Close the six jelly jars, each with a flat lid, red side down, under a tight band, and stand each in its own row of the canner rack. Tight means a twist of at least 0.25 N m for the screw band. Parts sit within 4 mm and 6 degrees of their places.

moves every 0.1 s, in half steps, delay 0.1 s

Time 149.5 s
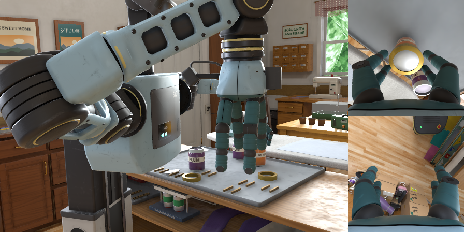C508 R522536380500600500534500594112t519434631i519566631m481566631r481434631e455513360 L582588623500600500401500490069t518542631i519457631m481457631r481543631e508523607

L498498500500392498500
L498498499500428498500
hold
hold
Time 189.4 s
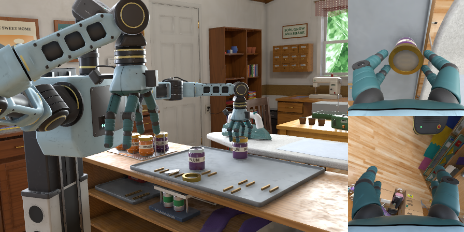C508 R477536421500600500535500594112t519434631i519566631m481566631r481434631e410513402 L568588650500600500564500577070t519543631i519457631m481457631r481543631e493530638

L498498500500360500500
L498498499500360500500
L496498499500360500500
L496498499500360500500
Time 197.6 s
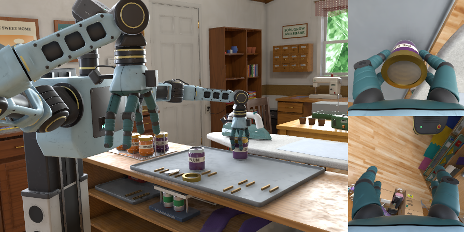C508 R477536421500600500535500594112t519434631i519566631m481566631r481434631e410513402 L568597650500600500549500587056t518533631i519461631m481461631r481533631e493532638

Lt500472490i500546483m500546484r500459483
L498486500t500473491m500544484
L498460500i500543484
L494422501502496500500
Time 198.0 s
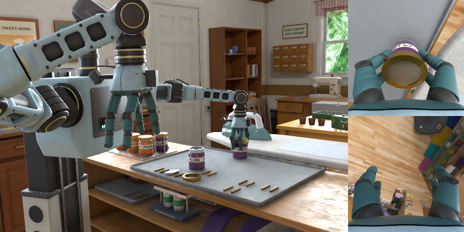C508 R477536421500600500535500594112t519434631i519566631m481566631r481434631e410513402 L568596650500600500549500587050t519531630i519464631m481464631r481532631e493532638

L488382501502490500500
L466356506500486500500
L436354517500484500500
L408380528500484500500
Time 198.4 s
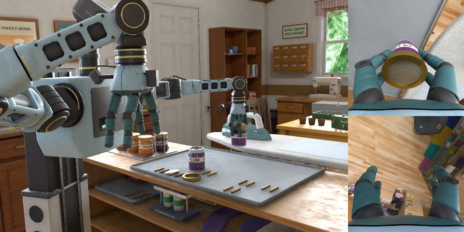C508 R477536421500600500535500594112t519434631i519566631m481566631r481434631e410513402 L566578650500600500545500589050t519531630i519464631m481464631r481532631e491528639

L395420533500486500500
L406456528498488500500
L439480518e448490516
hold
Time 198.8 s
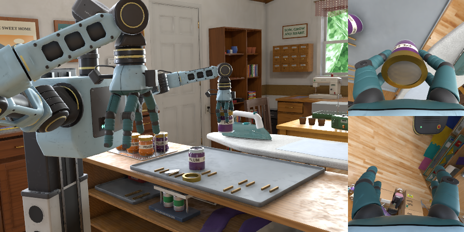C508 R477536422500600500535500594112t519434631i519566631m481566631r481434631e410513402 L551566656501600501538499593050t519531630i519464631m481464631r481532631e477523645

hold
hold
hold
hold
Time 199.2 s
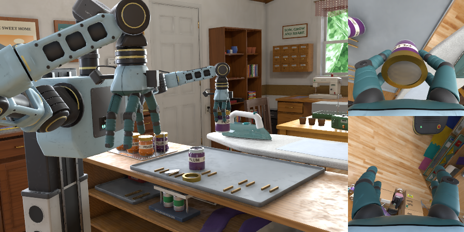C508 R477536422500600500535500594112t519434631i519566631m481566631r481434631e410513402 L550566656500600500537500593050t519531630i519464631m481464631r481532631e474523646

hold
L495494497
L494494499
hold
hold
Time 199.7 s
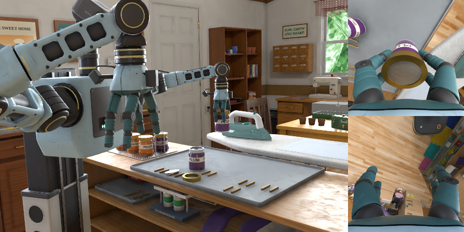C508 R477536422500600500535500594112t519434631i519566631m481566631r481434631e410513402 L549565656500600500537500593050t519531630i519464631m481464631r481532631e474523646

hold
hold
B499500501
B493502508
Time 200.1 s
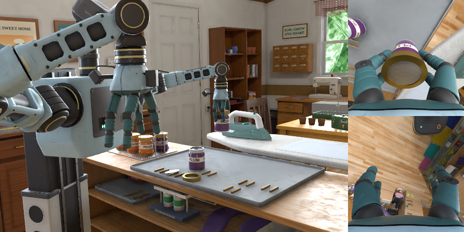C508 R477536422500600500535500594112t519434631i519566631m481566631r481434631e410513402 L549565656500600500537500593050t519531630i519464631m481464631r481532631e474522646

B482506521
B468511537
B455515552
B445518562
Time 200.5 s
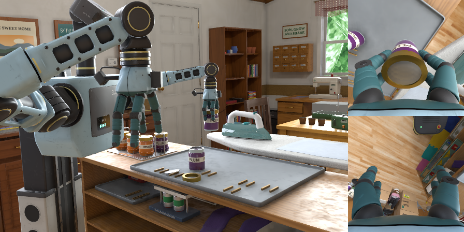C508 R478536431500600501528500596112t519434631i519566631m481566631r481434631e411513406 L533565670500600500530500595050t519531630i519464631m481464631r481532631e461522653

B441519567
B441518567
B446517562
B454514553
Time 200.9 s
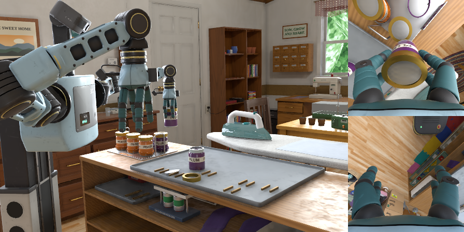C508 R474535460500600500509500600112t519434631i519566631m481566631r481434631e414513421 L483566705500600499512501599050t519531630i519464631m481464631r481532631e419522673

B466511540
B479507524
hold
hold
